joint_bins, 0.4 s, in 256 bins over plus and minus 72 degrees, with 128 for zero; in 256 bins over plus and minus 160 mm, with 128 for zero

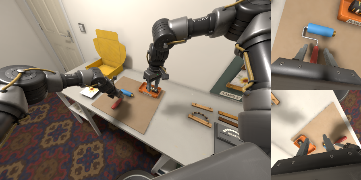R joints 123 29 -119 109 -70 23 149, 504 -232 1029, 0 0 -100, -30 95 0, 46. L joints 93 2 -115 75 -42 -4 119, 644 -42 870, 33 -34 -88, -71 -70 0, 56. Torso joints 713. Base. Head -16 44. Camera 129 -23 1413, 69 -20 -69, -27 -96 0

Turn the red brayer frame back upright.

128 128 128 128 128 128 128 107 137 135 131 127 122 140 123 129 128 128 128 128 128 128
